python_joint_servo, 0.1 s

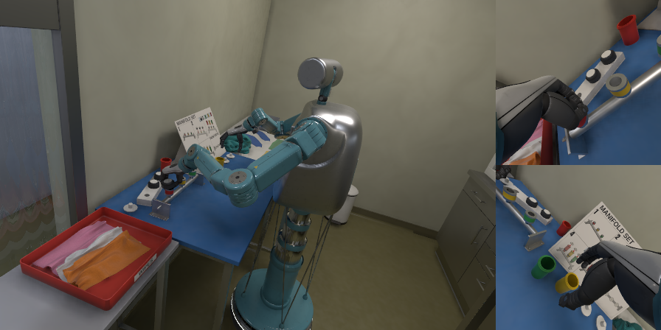R joints 47 34 -54 129 25 -96 56, 434 -115 168, 5 1 -100, 98 17 5, 75, tips 15 2 124, 21 92 125, 4 92 125. L joints 45 53 -54 103 33 -63 51, 530 296 88, 3 0 -100, -100 -6 -3, 0, tips 25 -46 117, 21 -53 122, 11 -63 125. Torso joints 382. Base. Camera 2 1214 724, 22 -88 -41, -93 -31 17
right.servo_j([0.813, 0.599, -0.942, 2.260, 0.435, -1.668, 0.973])
right.gripper.move(0.075)
right.move_thumb(0.015, 0.002, 0.124)
right.move_index(0.021, 0.092, 0.125)
right.move_middle(0.004, 0.092, 0.125)
left.servo_j([0.794, 0.933, -0.948, 1.799, 0.583, -1.099, 0.896])
left.gripper.move(0.000)
left.move_thumb(0.025, -0.046, 0.117)
left.move_index(0.021, -0.053, 0.122)
left.move_middle(0.011, -0.063, 0.125)
torso.move(0.382)
base.move(0.000, 0.000, 0.000)

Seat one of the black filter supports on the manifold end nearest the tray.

right.servo_j([0.813, 0.594, -0.946, 2.261, 0.430, -1.672, 0.975])
left.servo_j([0.804, 0.950, -0.939, 1.791, 0.615, -1.116, 0.879])
left.move_thumb(0.023, -0.077, 0.096)
left.move_index(0.020, -0.026, 0.106)
left.move_middle(0.005, -0.039, 0.115)
